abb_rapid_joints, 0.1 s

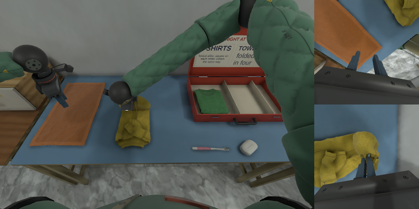R joints 101 8 -118 121 -126 76 32, 606 138 144, 54 0 -84, 84 0 54, 4. L joints 98 81 -104 132 -94 85 -9, 537 416 223, 0 1 -100, -86 -50 0, 38. Torso joints 707. Base. Head 0 50. Camera 139 6 682, 64 0 -77, 0 -100 0
T_ROB_R: MoveAbsJ [101.2,8.5,-118.3,120.6,-125.7,76.3,31.9], vmax, fine, tool0;
T_ROB_R: g_MoveTo 4.1;
T_ROB_L: MoveAbsJ [98.3,81.5,-104.2,132.5,-93.8,85.0,-8.8], vmax, fine, tool0;
T_ROB_L: g_MoveTo 38.5;
Set_torso [707.3];
Set_base [0.0,0.0,0.0];
Set_head [0.0,49.9];

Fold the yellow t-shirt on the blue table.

T_ROB_R: MoveAbsJ [100.3,6.5,-119.4,123.5,-130.0,80.6,37.2], vmax, fine, tool0;
T_ROB_R: g_MoveTo 6.2;
